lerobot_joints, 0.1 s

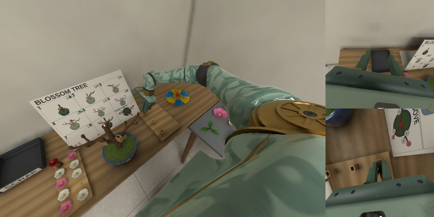R joints 83 42 -97 68 -95 72 -90, 568 -257 67, 0 34 -94, 100 0 0, 13. L joints 74 62 -43 79 -123 75 -27, 656 454 344, 72 -19 -67, -26 -97 0, 50. Torso joints 298. Base. Head -40 48. Camera 142 -50 592, 51 -43 -75, -64 -77 0
{"right_j1.pos": 83.2, "right_j2.pos": 41.9, "right_j3.pos": -97.1, "right_j4.pos": 68.3, "right_j5.pos": -94.6, "right_j6.pos": 72.0, "right_j7.pos": -90.4, "right_grip.pos": 12, "left_j1.pos": 73.8, "left_j2.pos": 61.8, "left_j3.pos": -42.8, "left_j4.pos": 78.6, "left_j5.pos": -123.1, "left_j6.pos": 74.8, "left_j7.pos": -27.2, "left_grip.pos": 45, "t1.pos": 298.4, "forward.pos": 0.0, "left.pos": 0.0, "turn_left.pos": 0.0, "pan.pos": -40.1, "tilt.pos": 48.2}

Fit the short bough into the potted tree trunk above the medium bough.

{"right_j1.pos": 83.6, "right_j2.pos": 42.3, "right_j3.pos": -97.1, "right_j4.pos": 69.1, "right_j5.pos": -94.8, "right_j6.pos": 72.4, "right_j7.pos": -90.1, "right_grip.pos": 0, "left_j1.pos": 73.5, "left_j2.pos": 62.3, "left_j3.pos": -42.7, "left_j4.pos": 79.8, "left_j5.pos": -123.2, "left_j6.pos": 74.9, "left_j7.pos": -26.5, "left_grip.pos": 45, "t1.pos": 298.4, "forward.pos": 0.0, "left.pos": -0.2, "turn_left.pos": 0.0, "pan.pos": -40.1, "tilt.pos": 48.2}
